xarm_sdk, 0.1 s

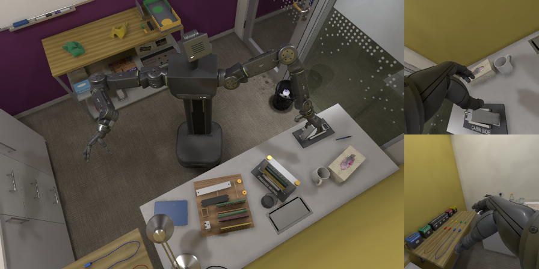R 562 -401 1297, 80 28 -53, 47 -84 27, 81, tips 13 -10 103, 18 89 104, 3 90 105, -11 90 102, -24 88 86. L 266 705 1047, 4 14 -99, -53 -84 -14, 50, tips 13 -8 105, 20 -71 106, 5 -71 105, -8 -34 55, -18 -32 50. Base. Camera 914 103 2291, -43 -3 -90, -4 100 -2
right.set_servo_cartesian([562.0, -401.3, 1296.5, 153.3, -53.7, 51.3])
right.set_gripper_position(850)
right.move_thumb(12.5, -10.4, 103.3)
right.move_index(17.7, 89.0, 104.3)
right.move_middle(3.3, 89.6, 105.3)
right.move_ring(-10.5, 89.9, 102.2)
right.move_little(-23.6, 87.9, 85.7)
left.set_servo_cartesian([265.7, 704.6, 1046.5, -171.9, 2.4, -31.9])
left.set_gripper_position(527)
left.move_thumb(12.5, -8.0, 104.7)
left.move_index(20.4, -70.6, 105.7)
left.move_middle(5.2, -70.6, 105.0)
left.move_ring(-8.5, -33.9, 55.4)
left.move_little(-18.2, -32.5, 50.1)
base.move(0.0, 0.0, 0.0)

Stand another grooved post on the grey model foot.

right.set_servo_cartesian([562.2, -401.4, 1296.3, 153.3, -53.8, 51.3])
left.set_servo_cartesian([323.8, 668.2, 1045.9, -169.6, 1.4, -37.3])
left.set_gripper_position(530)
left.move_thumb(12.6, -7.9, 104.7)
left.move_index(20.1, -70.7, 105.9)
left.move_middle(4.8, -71.0, 105.7)
left.move_ring(-8.6, -34.0, 54.8)
left.move_little(-18.0, -32.5, 50.2)
base.move(0.1, -0.2, 0.0)
